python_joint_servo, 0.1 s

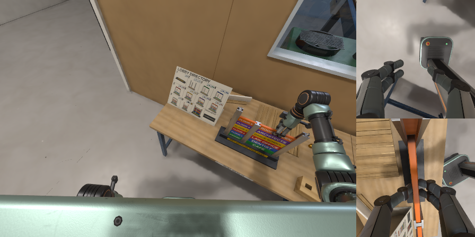R joints 19 39 76 38 -101 -159, 476 -500 260, -5 3 -100, -87 49 6, 6, tips 0 -12 145, 12 11 146, -12 12 146. L joints -52 4 139 1 -87 91, 152 252 200, 0 3 -100, -4 -100 -3, 49, tips 0 34 146, 12 -32 146, -12 -32 146. Torso joints 883. Base. Camera 122 1 902, 55 1 -83, 2 -100 0
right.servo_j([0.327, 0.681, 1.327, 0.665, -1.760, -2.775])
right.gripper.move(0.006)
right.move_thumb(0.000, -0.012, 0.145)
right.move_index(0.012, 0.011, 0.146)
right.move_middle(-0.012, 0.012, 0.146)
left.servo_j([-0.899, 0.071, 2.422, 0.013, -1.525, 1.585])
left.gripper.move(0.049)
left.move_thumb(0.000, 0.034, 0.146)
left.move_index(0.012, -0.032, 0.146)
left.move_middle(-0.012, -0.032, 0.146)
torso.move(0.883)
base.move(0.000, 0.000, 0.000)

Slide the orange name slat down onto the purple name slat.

right.servo_j([0.326, 0.687, 1.338, 0.673, -1.769, -2.769])
right.gripper.move(0.009)
right.move_thumb(0.000, -0.014, 0.145)
right.move_index(0.012, 0.013, 0.146)
right.move_middle(-0.012, 0.014, 0.146)
left.gripper.move(0.050)
left.move_index(0.012, -0.033, 0.147)
left.move_middle(-0.012, -0.033, 0.147)
